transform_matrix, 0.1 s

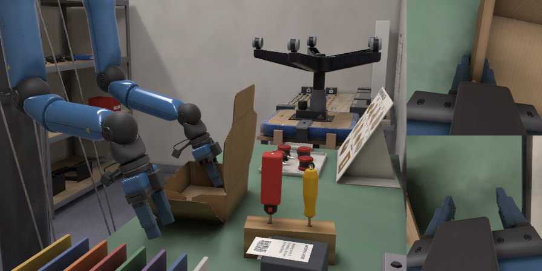R 502 -345 74, 38 0 -92, 1 -100 0, 70. L 503 136 24, 43 -1 -90, -2 -100 0, 18. Base. Camera 874 -1248 486, -28 93 -22, 96 29 0
right matrix: 0.924 0.006 0.382 0.502 0.006 -1.000 0.002 -0.345 0.382 0.001 -0.924 0.074; gripper: 0.070
left matrix: 0.902 -0.018 0.430 0.503 -0.016 -1.000 -0.008 0.136 0.431 0.000 -0.903 0.024; gripper: 0.018
base: 0.000 0.000 0.000

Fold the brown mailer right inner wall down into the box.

right matrix: 0.925 0.000 0.380 0.503 -0.002 -1.000 0.003 -0.344 0.380 -0.004 -0.925 0.061
left matrix: 0.893 -0.012 0.450 0.504 -0.013 -1.000 -0.003 0.136 0.450 -0.003 -0.893 0.013
